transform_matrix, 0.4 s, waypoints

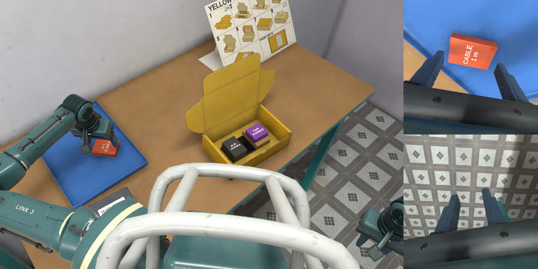R 430 -194 95, 2 0 -100, -2 100 0, 35. L 292 604 63, 19 11 -98, -48 88 1, 79. Base. Camera -32 -23 879, 51 37 -78, 58 -82 -1
right matrix: -1.000 -0.025 0.017 0.430 -0.025 1.000 0.004 -0.194 -0.017 0.003 -1.000 0.095; gripper: 0.035
left matrix: -0.860 -0.476 0.186 0.292 -0.464 0.880 0.107 0.604 -0.215 0.006 -0.977 0.063; gripper: 0.079
base: 0.000 0.000 0.000

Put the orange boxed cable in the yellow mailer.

right matrix: -1.000 -0.025 0.017 0.430 -0.025 1.000 0.004 -0.194 -0.017 0.004 -1.000 0.095
left matrix: -0.859 -0.476 0.188 0.300 -0.464 0.879 0.108 0.609 -0.217 0.005 -0.976 0.021; gripper: 0.103
